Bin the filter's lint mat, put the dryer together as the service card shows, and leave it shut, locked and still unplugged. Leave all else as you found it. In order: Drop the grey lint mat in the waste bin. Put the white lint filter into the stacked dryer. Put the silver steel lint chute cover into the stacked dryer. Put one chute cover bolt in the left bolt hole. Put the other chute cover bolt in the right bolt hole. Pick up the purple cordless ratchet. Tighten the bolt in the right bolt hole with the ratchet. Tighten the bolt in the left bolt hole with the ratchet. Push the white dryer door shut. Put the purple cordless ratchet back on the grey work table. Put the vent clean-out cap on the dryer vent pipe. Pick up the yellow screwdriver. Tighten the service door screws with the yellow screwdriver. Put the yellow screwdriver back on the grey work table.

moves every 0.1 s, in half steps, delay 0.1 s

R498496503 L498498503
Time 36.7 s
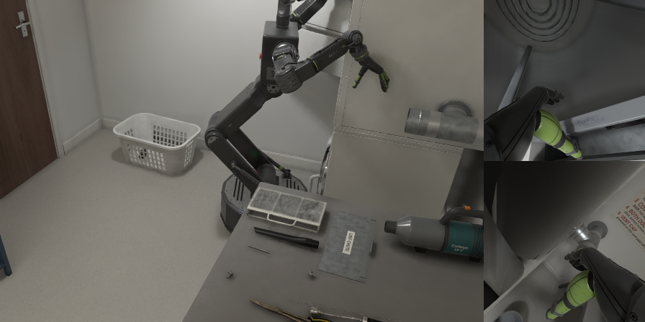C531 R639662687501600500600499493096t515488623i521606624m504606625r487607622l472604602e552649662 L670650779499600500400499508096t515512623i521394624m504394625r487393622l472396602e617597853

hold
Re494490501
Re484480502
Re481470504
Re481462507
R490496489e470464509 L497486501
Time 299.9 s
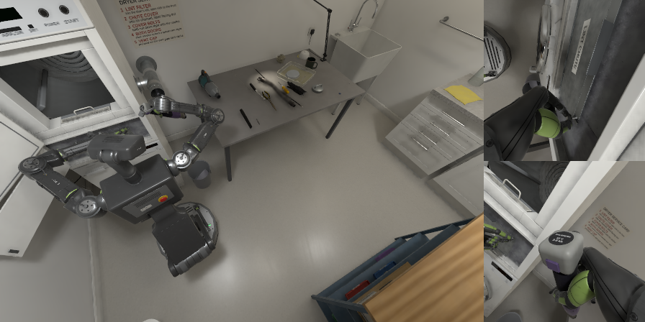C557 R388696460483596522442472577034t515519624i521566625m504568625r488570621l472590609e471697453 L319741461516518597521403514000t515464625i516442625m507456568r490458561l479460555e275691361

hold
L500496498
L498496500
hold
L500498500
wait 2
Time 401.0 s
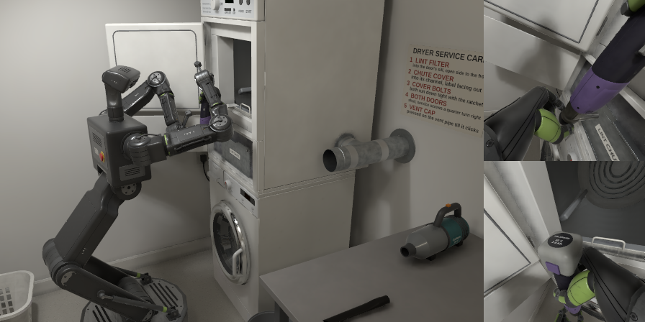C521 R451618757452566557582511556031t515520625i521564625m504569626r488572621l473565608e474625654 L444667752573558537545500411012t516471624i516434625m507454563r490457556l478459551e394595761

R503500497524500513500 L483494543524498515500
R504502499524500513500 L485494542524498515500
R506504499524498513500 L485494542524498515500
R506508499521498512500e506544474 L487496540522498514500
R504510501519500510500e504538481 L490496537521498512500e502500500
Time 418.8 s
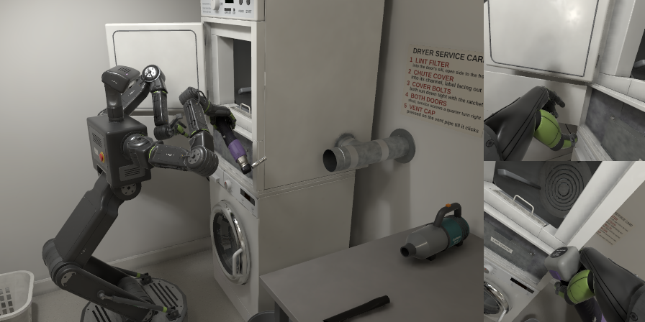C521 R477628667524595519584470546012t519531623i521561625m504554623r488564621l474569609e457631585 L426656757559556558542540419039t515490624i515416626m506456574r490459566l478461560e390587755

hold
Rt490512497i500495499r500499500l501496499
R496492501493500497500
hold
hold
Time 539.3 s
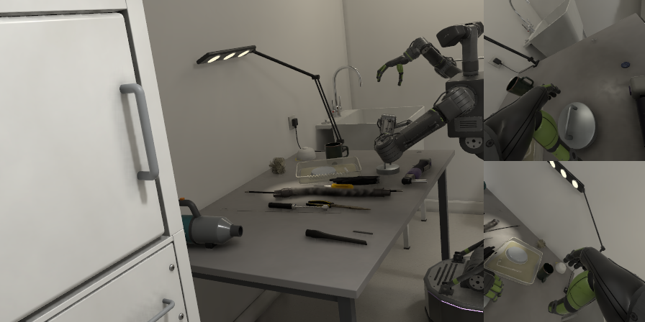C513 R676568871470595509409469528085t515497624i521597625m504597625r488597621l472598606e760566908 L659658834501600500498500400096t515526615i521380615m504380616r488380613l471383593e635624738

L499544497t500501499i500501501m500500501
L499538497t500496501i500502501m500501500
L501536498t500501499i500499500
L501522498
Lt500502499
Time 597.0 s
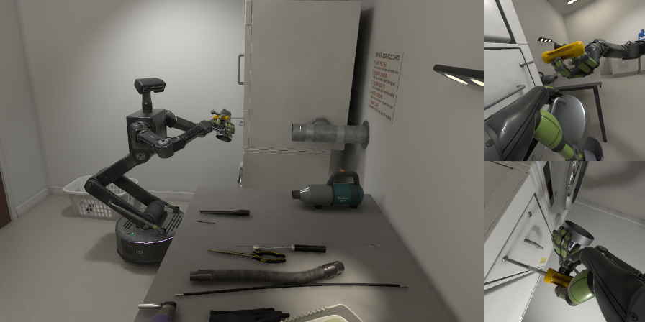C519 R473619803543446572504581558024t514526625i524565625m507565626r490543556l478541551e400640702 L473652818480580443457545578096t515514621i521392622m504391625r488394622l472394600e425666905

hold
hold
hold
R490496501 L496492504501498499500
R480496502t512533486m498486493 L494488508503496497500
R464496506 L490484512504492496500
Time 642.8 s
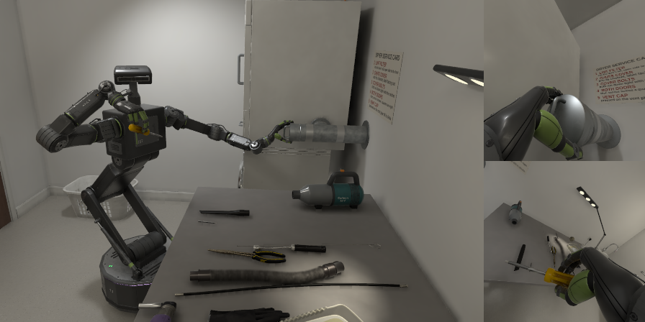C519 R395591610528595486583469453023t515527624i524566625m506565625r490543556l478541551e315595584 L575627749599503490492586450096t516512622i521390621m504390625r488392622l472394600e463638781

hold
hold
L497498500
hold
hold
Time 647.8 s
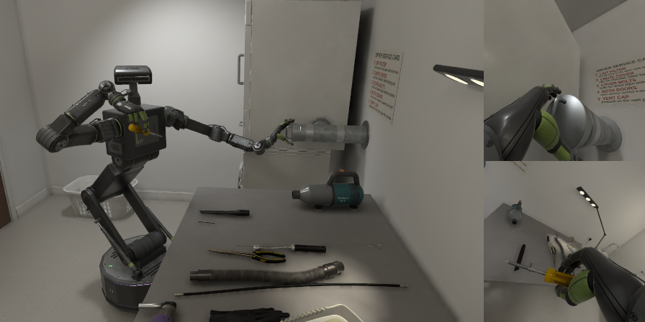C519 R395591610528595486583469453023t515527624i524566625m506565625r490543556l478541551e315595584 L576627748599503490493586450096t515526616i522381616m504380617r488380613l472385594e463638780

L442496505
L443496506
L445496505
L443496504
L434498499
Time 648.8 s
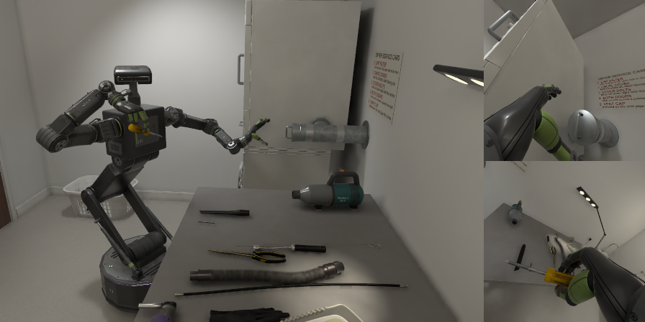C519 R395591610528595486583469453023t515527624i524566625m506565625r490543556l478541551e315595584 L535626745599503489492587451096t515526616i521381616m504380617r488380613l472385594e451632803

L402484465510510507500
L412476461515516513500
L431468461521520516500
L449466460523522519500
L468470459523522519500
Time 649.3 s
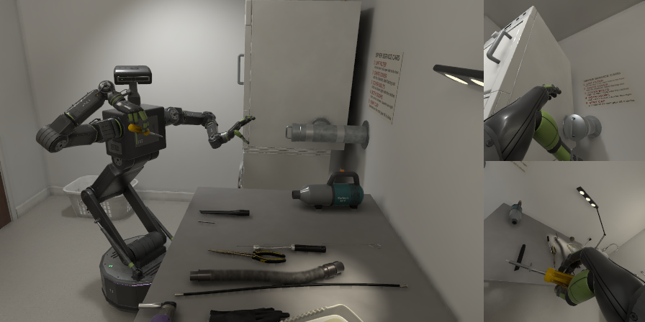C519 R395591610528595486583469453023t515527624i524566625m506565625r490543556l478541551e315595584 L514621735595519477474591467096t515526616i521381616m504380617r488380613l472385594e447620811

L480474458522522521500
L497476456522522521500
L509476454522524521500
L509470454522524521500
L503460453523522519500
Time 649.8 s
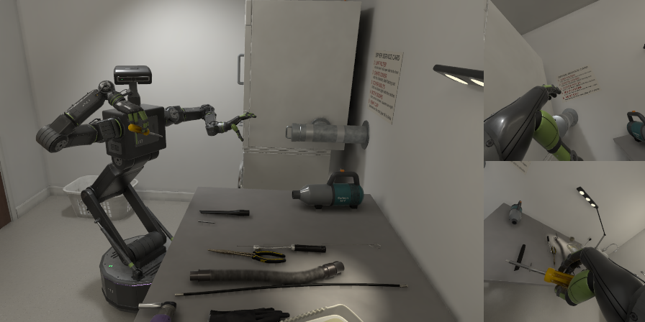C519 R395591610528595486583469453023t515527624i524566625m506565625r490543556l478541551e315595584 L513615722583543464452587493096t515526616i521381616m504380617r488380613l472385594e446611813

L493452454522522518500
L483446455521522519500
L471442456522522521500
L458440455522522521500e538514465
L444446457522524521500e544512456
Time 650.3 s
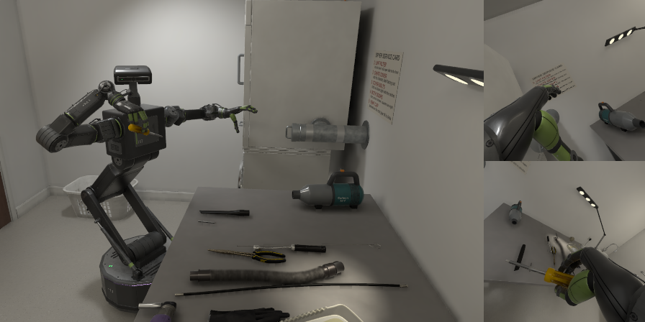C519 R395591610528595486583469453023t515527624i524566625m506565625r490543556l478541551e315595584 L506602710565565460438575522096t515526616i521381616m504380617r488380613l472385594e452614807

L434456461522524521500e549508444
L425468463522524521500e551502437
L418474464523524519500e551488428
L416484469523522519500e545476431
L416490471522522521500e539472431
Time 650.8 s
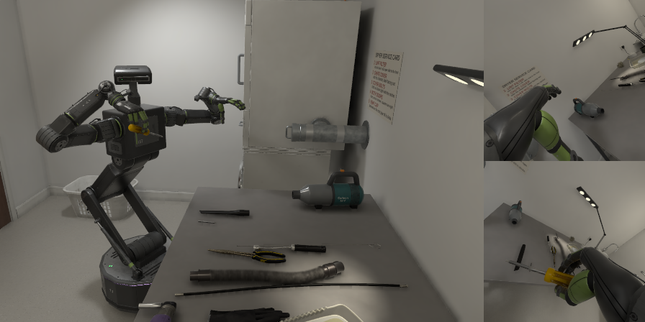C519 R395591610528595486583469453023t515527624i524566625m506565625r490543556l478541551e315595584 L485595700543583464434556550096t515526616i521381616m504380617r488380613l472385594e466612790

L429490470522522521500
L443482465522522521500
L456478464521520519500
L467478468518518516500e516460444
L482486481510510510500e507474475
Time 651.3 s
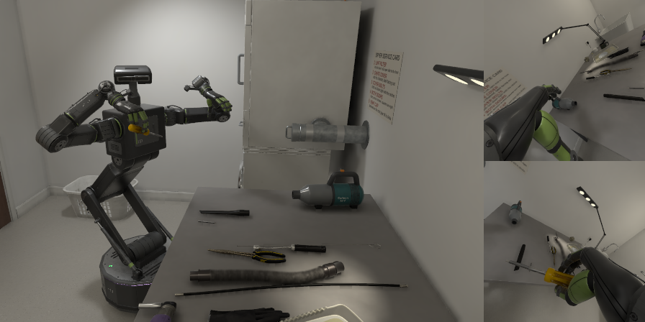C519 R395591610528595486583469453023t515527624i524566625m506565625r490543556l478541551e315595584 L469591691521595476438532571096t515526616i521381616m504380617r488380613l472385594e473602771

L494494497503504503500
hold
hold
hold
hold
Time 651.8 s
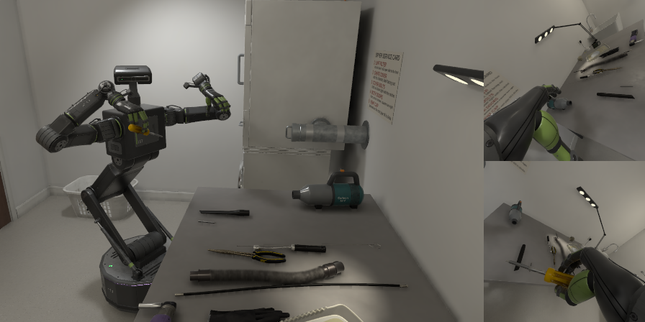C519 R395591610528595486583469453023t515527624i524566625m506565625r490543556l478541551e315595584 L469591691519595477439530573096t515526616i521381616m504380617r488380613l472385594e473601770

Rt502531488i497484495m500486494
L501498504
hold
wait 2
R499492501 L499494501
R499478501e500482500 L499480501e500480500
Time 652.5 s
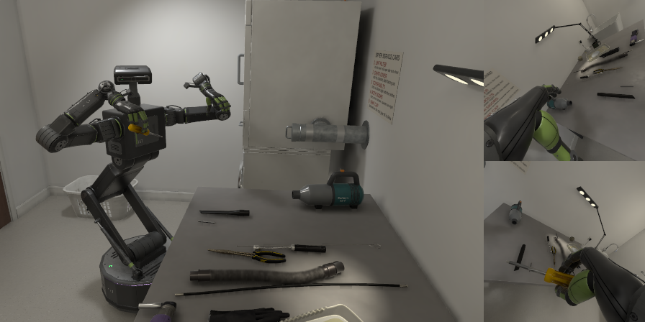C519 R395591610528595486583469453023t515527624i523566625m506565625r490543556l478541551e316595584 L469590691519595477438530573096t515526616i521381616m504380617r488380613l472385594e473601770

R499464501e500464500 L499464501e500464500
R500454503e500456500 L499456501e500456500
R500458503e500460500 L499460501e500460500
R499468501e497468500 L500470503e500468500
L500486503e499484499
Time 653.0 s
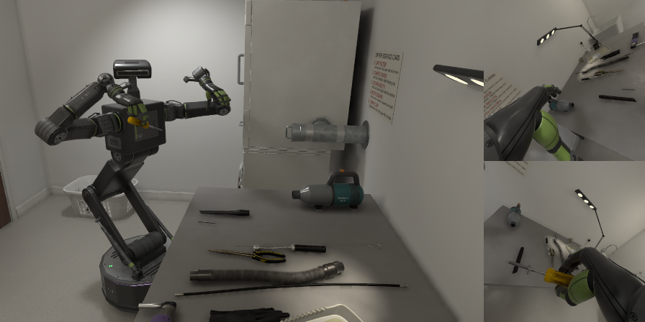C519 R395582610528595486583469453023t515527624i523566625m506565625r490543556l478541551e316585584 L469581691519595477438530573096t515526616i521381616m504380617r488380613l472385594e473591770

Le499496501
L499500501
hold
hold
B500499500
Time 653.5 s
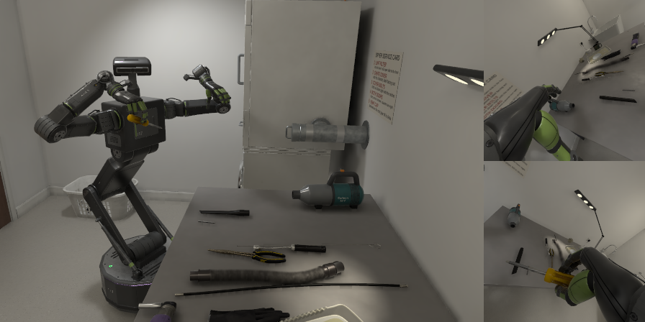C519 R395581610528595486583469453023t515527624i523566625m506565625r490543556l478541551e316585584 L469580691519595477438530573096t515526616i521381616m504380617r488380613l472385594e473591771

B502494500
B505486499
B508476499
B511466499
B514458499
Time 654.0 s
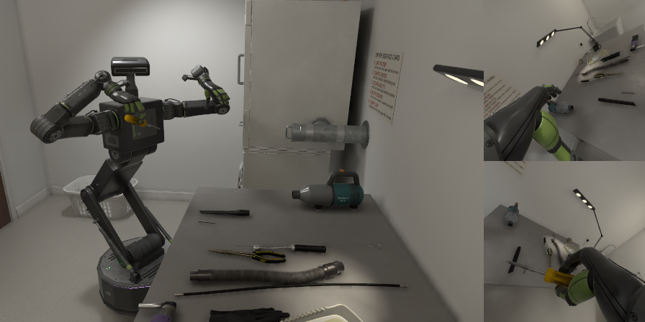C519 R392581601527595486583469453023t515527624i523566625m506565625r490543556l478541551e312585575 L467580682519595476439530573096t515526616i521381616m504380617r488380613l472385594e471591760

B516451499
B517446498
B519442498
B520439498
B520438498
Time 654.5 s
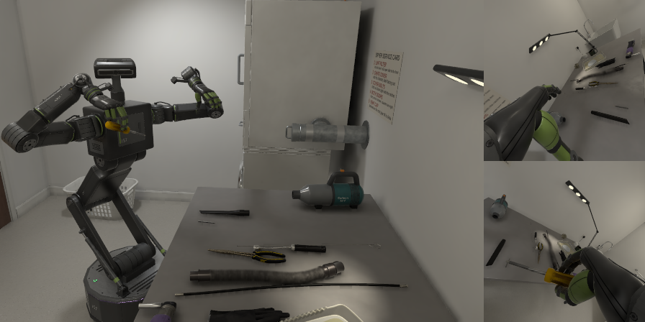C519 R383581570527595486583469453023t515527624i523566625m506565625r490543556l478541551e303585545 L458580650519595476439530573096t515526616i521381616m504380617r488380613l472385594e462591730

B519439498
B519442498
B518446499
B516452499
B513459499
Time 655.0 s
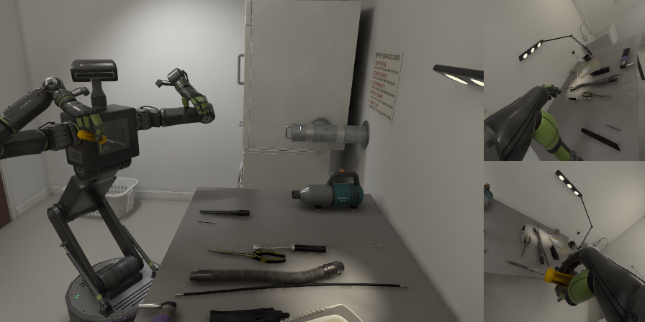C519 R373581538528595486582469452023t515527624i523566625m506565625r490543556l478541551e293585514 L448580618519595477440530574096t515526616i521381616m504380617r488380613l472385594e454591698

B511467499
B508475499
B505485499
B502494500
B506499500
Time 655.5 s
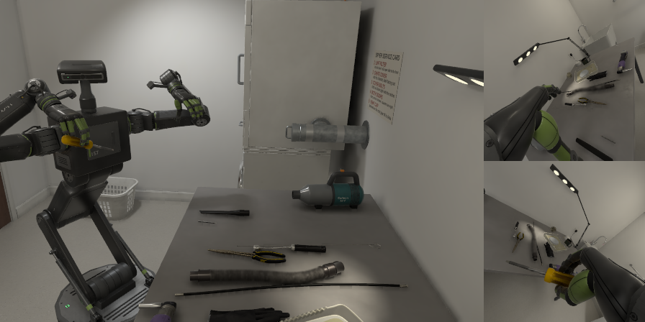C519 R369581526528595486582469452023t515527624i523566625m506565625r490543556l478541551e290585502 L444580606519595477440530574096t515526616i521381616m504380617r488380613l472385594e450591687

L501498507 B515500501
B526499501
L506502489501500501500 B535497501
B543496501
B550496501
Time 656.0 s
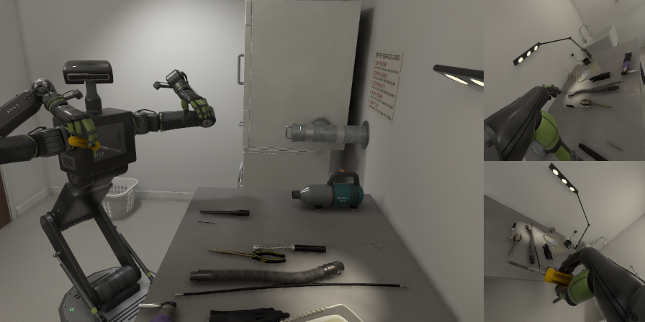C519 R381581518527595486582469452023t515527624i523566625m506565625r490543556l478541551e301585493 L456580598519595476439530574096t515526616i521381616m504380617r488380613l472385594e462591677

B555497501
B557497502
B558496502
B558496502
B556496502
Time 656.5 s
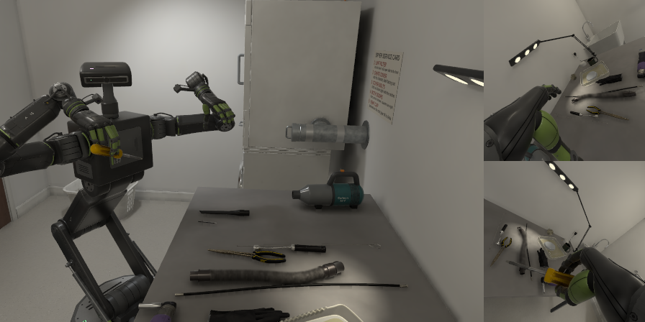C519 R406581499527595486583469453023t515527624i523566625m506565625r490543556l478541551e326585473 L481580579519595477439530573096t515526616i521381616m504380617r488380613l472385594e486591659

B552496501
B546497501
B538498501
L495496507 B529498501
B519498501
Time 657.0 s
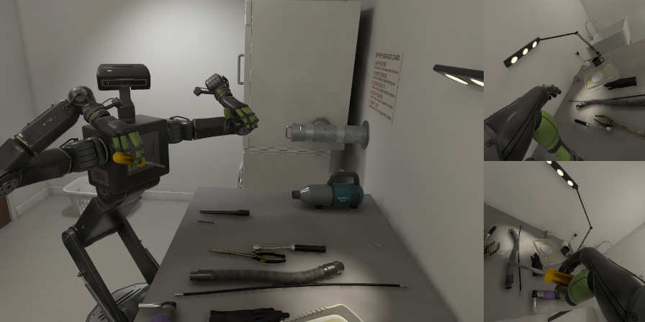C519 R425581484527595487583470453023t515527624i523566625m506565625r490543556l478541551e345585459 L500580565519595477439530573096t515526616i521381616m504380617r488380613l472385594e504591645

B509499500
hold
hold
hold
hold
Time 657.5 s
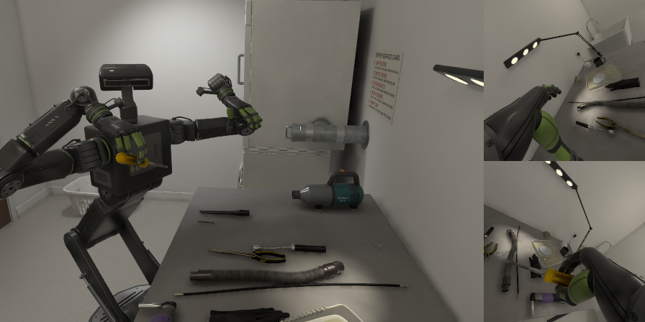C519 R426581483528595486583469453023t515527624i523566625m506565625r490543556l478541551e347585457 L500580564519595477439530573096t515526616i521381616m504380617r488380613l472385594e505591643

hold
hold
hold
hold
R527516497503510497500
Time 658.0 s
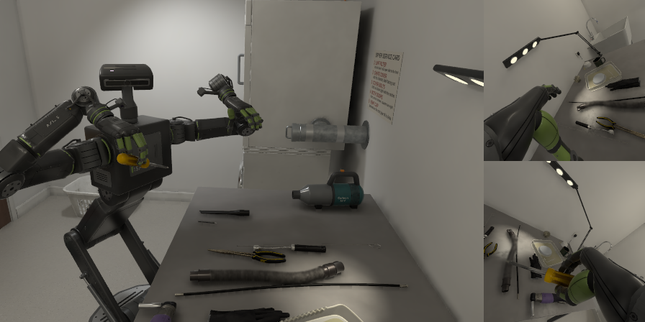C519 R426581483528595486583469453023t515527624i523566625m506565625r490543556l478541551e347585457 L501580563519595477439530573096t515526616i521381616m504380617r488380613l472385594e505591643

R557538491507520496500
R575554490510524496500
R580562492512528495500
R578566493513528493500
R575564496512528492500
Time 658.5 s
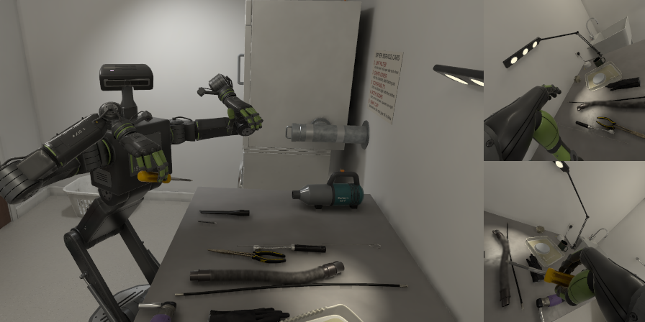C519 R446596480528595490569473433023t515527624i523566625m506565625r490543556l478541551e363588455 L501580563519595477439530573096t515526616i521381616m504380617r488380613l472385594e505591643

R575564493510530493500
R577564492510530493500
R580562492510528493500e575526507
R578562490510528493500e573526511
R578562490512530492500e573530517
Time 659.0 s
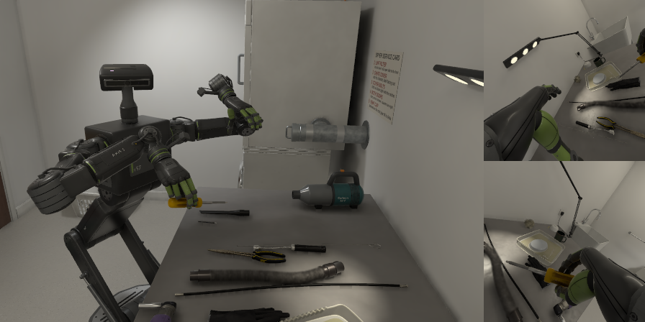C519 R467614478531595492547478415023t515527624i523566625m506565625r490543556l478541551e384596456 L501580564519595477439530573096t515526616i521381616m504380617r488380613l472385594e505591643

R578562490513530493500e576534523
R578562490512528495500e574530527
R578562490510528493500
R580560489512530492500
R577562489512530492500
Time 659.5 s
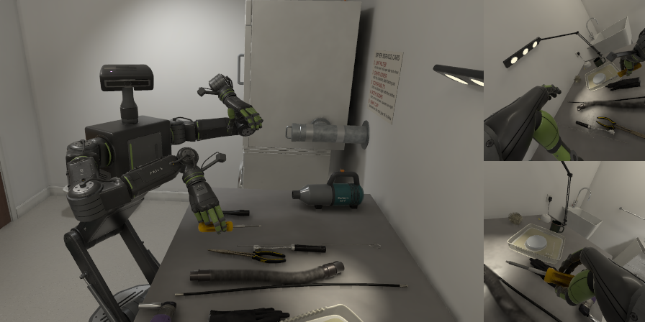C519 R490632475534594495521487403023t515527624i523566625m506565625r490543556l478541551e403604463 L501580564519595477439530573096t515526616i521381616m504380617r488380613l472385594e505591643

R577562489510528493500
R578562490510528493500
R580560489512528492500e571522559
R577558489512528492500e567516563
R571552489510526493500e568512570
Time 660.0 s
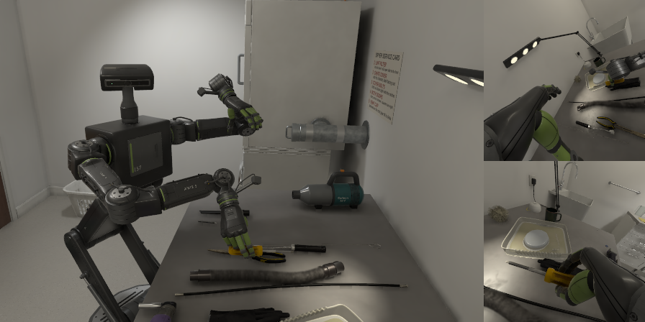C519 R512649472537593496495498400023t514527624i523566625m506565625r490543556l478541551e422612478 L501580564519595477439530573096t515526616i521381616m504380617r488380613l472385594e505591643

R560548491509524495500
R533526494504514496500
R509504497
hold
hold
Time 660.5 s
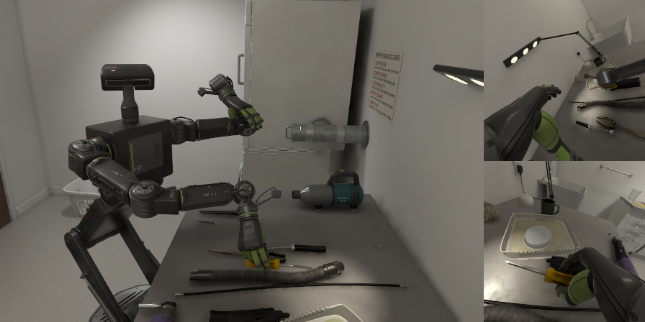C519 R520656471538592495484502401023t514527624i523566625m506565625r490543556l478541551e429613488 L501580564519595477439530573096t515526616i521381616m504380617r488380613l472385594e505591643

hold
hold
hold
R499496501
hold
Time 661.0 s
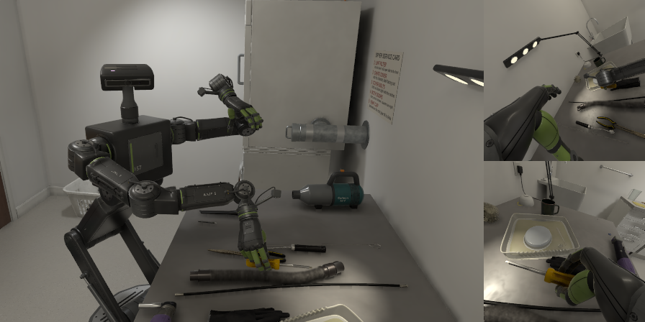C519 R520656471539592495484502401023t514527624i523566625m506565625r490543556l478541551e430613488 L501580564519595477439530573096t515526616i521381616m504380617r488380613l472385594e505591643

hold
hold
R496520498501502499500
R494544497
R493554495
R494550497500502500500
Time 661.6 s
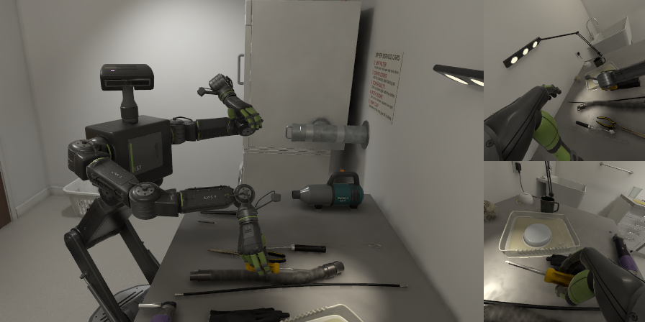C519 R520663470539592496483503401023t514527624i523566625m506565625r490543556l478541551e429617489 L501580564519595477439530573096t515526616i521381616m504380617r488380613l472385594e505591643

R494544497
R496538498
R497534500
R497530500
R497526500
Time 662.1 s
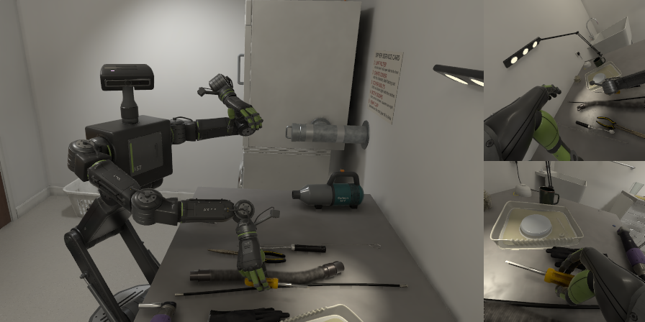C519 R520674470539592495482503402023t514527624i523566625m506565625r490543556l478541551e429622492 L501580564519595477439530573096t515526616i521381616m504380617r488380613l472385594e505591643

R494524500
R496512501
R497502500
R497496500501500499500
hold
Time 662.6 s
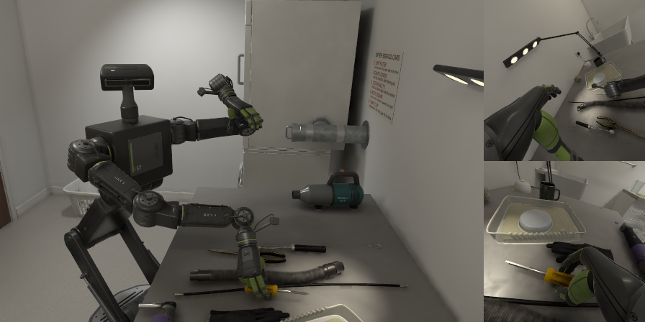C519 R520679470539592495482503402023t514527624i523566625m506565625r490543556l478541551e429624493 L501580564519595477439530573096t515526616i521381616m504380617r488380613l472385594e505591643

hold
hold
hold
R496498498
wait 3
R497498500
R497504500
R497508500
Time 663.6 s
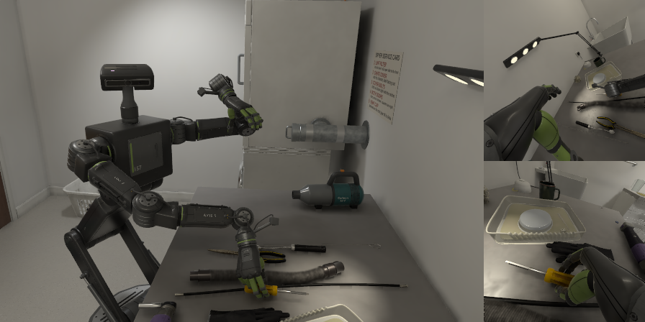C519 R520680470539592496482503402023t514527624i523566625m506565625r490543556l478541551e429624493 L501580564519595477439530573096t515526616i521381616m504380617r488380613l472385594e505591643

R497508500e504498504
R497508500e504496504
R497506500
R497508500
R497508500
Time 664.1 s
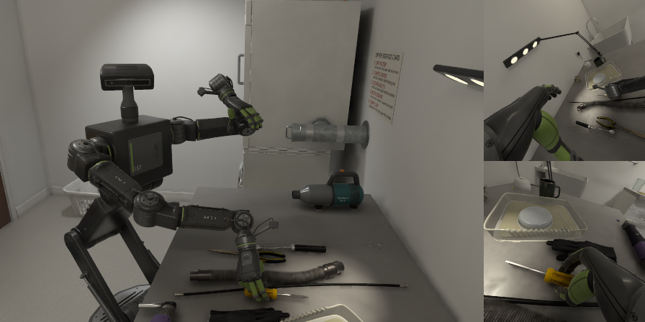C519 R520683469539592496482503402023t514527624i523566625m506565625r490543556l478541551e430624494 L501580564519595477439530573096t515526616i521381616m504380617r488380613l472385594e505591643

R497496500
hold
hold
hold
hold
hold
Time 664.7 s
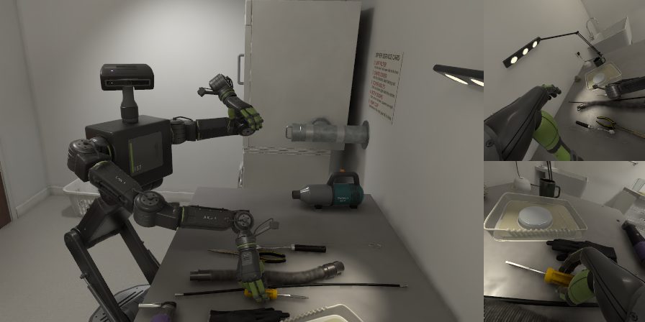C519 R520682469539592496482503402023t514527624i523566625m506565625r490543556l478541551e430624494 L501580564519595477439530573096t515526616i521381616m504380617r488380613l472385594e505591643

R496498501t502522493i499489497m499490496
Rt500507499i500497499m500497499
Rt500499500i500501500m500501500
R497498500t500497500i500503500m500503500
Rt500495499i500506500m500506500
Rt501488499i500514500m500514500r500500503l501498503
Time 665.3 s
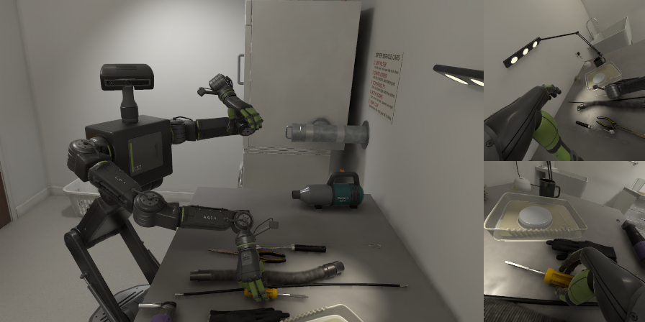C519 R520682470539592496482503402030t514523624i523569625m506568625r490543556l478541551e430624494 L501580564519595477439530573096t515526616i521381616m504380617r488380613l472385594e505591643

Ri500510500m500515500r500499504l501498505
Rt501494500i500506500m500513499r501496505l500499504
Rm500508500r500498505l500499502
Rt500501501m501503500r500500504l500500502
Rm500496501r500501504
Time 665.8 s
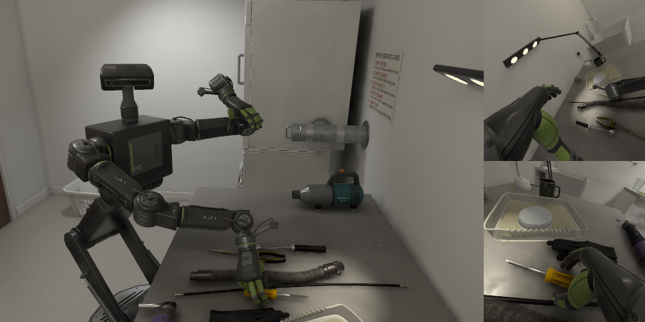C519 R520682470539592496482503402052t515514624i523579625m506584625r490540563l478539556e430624494 L501580564519595477439530573096t515526616i521381616m504380617r488380613l472385594e505591643

Rm500495501r500500502
Rt500501500m500495500r500500502l501500502
Rm500496500r500499501
Rm500497500
Rl500500502
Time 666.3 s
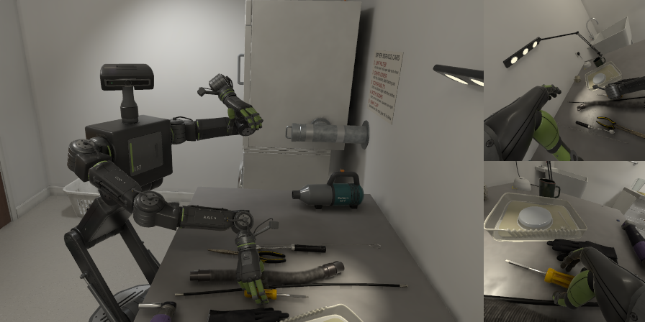C519 R520682470539592496482503402048t515515625i523579625m507578625r490540566l479539558e430624494 L501580564519595477439530573096t515526616i521381616m504380617r488380613l472385594e505591643

Rm500499500
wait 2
Rm500501500
R497488500
R497466500
R497446497
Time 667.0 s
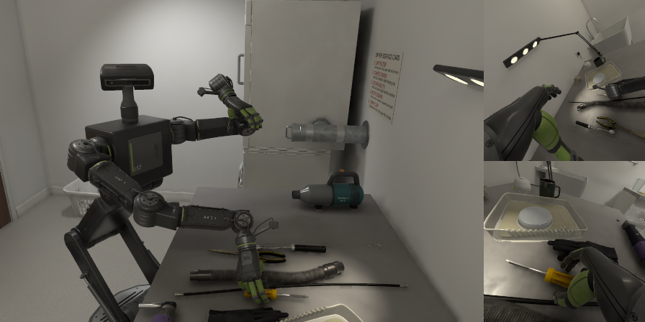C519 R520681470539592496482503402048t515515624i523579625m507578625r490540566l479539560e429623493 L501580564519595477439530573096t515526616i521381616m504380617r488380613l472385594e505591643

R497436497
R497434497
R497434500499500501500
R492432500499496501500e498468480
R480426505496490501500e483468464
